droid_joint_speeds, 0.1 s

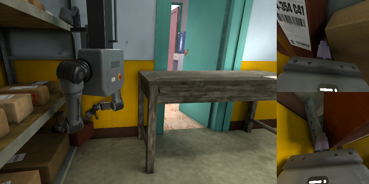R joints -8 -1 37 85 -45 -37 5, 437 -372 111, 64 17 -75, -7 98 17, 0. L joints 9 -9 -32 71 -6 -63 32, 458 -85 126, 25 -27 -93, 15 96 -24, 0. Torso joints 24. Base. Camera -471 882 827, 25 -93 -26, -97 -26 2

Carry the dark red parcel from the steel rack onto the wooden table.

[-0.03, -0.03, -0.06, 0.03, 0.12, -0.02, -0.08, 0.99, 0.04, -0.02, -0.09, -0.11, 0.14, 0.03, 0.05, 1.00, 0.000, 0.000, 0.000, 0.00]
